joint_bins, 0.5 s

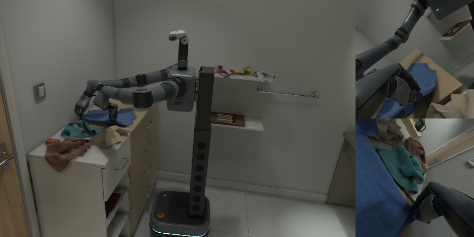R joints 70 17 -56 61 70 -54 -40, 717 77 1002, 35 -8 -93, 13 99 -4, 0, tips 14 40 124, 23 44 122, 6 51 125, -13 48 121. L joints 56 85 -60 117 138 -53 -69, 462 151 1035, -1 -25 -97, 8 96 -25, 0, tips 16 -38 124, 24 -53 125, 6 -52 126, -13 -47 121. Torso joints 722. Base. Camera -65 1776 1735, 7 -92 -38, -99 -9 5

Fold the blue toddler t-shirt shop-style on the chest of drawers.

124 131 131 131 131 131 125 0 128 128 128 128 128 128 128 128 128 128 128 128 139 123 125 138 111 132 154 0 128 128 128 128 128 128 128 128 128 128 128 128 128 128 128 128
